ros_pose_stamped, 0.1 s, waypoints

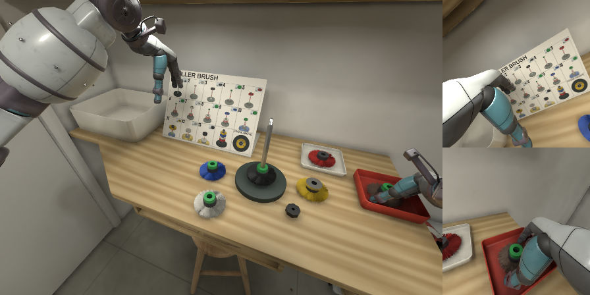R 732 -382 804, 33 27 -90, 62 -79 0, 59, tips 22 5 153, 22 112 155, 9 56 78. L 790 340 1039, 0 0 -100, -100 0 0, 119, tips 22 14 152, 30 -130 154, 6 -130 154. Camera 260 22 1249, 77 20 -60, 25 -97 0
right_pose: {position: {x: 0.7316, y: -0.3819, z: 0.8038}, orientation: {x: -0.922, y: -0.319, z: -0.206, w: 0.074}}
right_gripper: {position: 0.0591}
right_thumb: {thumb_x: 0.0219, thumb_y: 0.0049, thumb_z: 0.1534}
right_index: {index_x: 0.0217, index_y: 0.1125, index_z: 0.1552}
right_middle: {middle_x: 0.0088, middle_y: 0.0562, middle_z: 0.0784}
left_pose: {position: {x: 0.7903, y: 0.3402, z: 1.0389}, orientation: {x: -0.707, y: 0.707, z: 0.000, w: 0.000}}
left_gripper: {position: 0.1190}
left_thumb: {thumb_x: 0.0215, thumb_y: 0.0136, thumb_z: 0.1519}
left_index: {index_x: 0.0299, index_y: -0.1296, index_z: 0.1536}
left_middle: {middle_x: 0.0058, middle_y: -0.1301, middle_z: 0.1545}

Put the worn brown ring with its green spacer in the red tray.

right_pose: {position: {x: 0.7317, y: -0.3811, z: 0.8177}, orientation: {x: -0.922, y: -0.320, z: -0.207, w: 0.068}}
right_gripper: {position: 0.0618}
right_thumb: {thumb_x: 0.0219, thumb_y: 0.0019, thumb_z: 0.1534}
right_index: {index_x: 0.0218, index_y: 0.1136, index_z: 0.1562}
right_middle: {middle_x: 0.0089, middle_y: 0.0553, middle_z: 0.0792}
left_pose: {position: {x: 0.7899, y: 0.3406, z: 1.0389}, orientation: {x: -0.707, y: 0.707, z: 0.000, w: 0.000}}
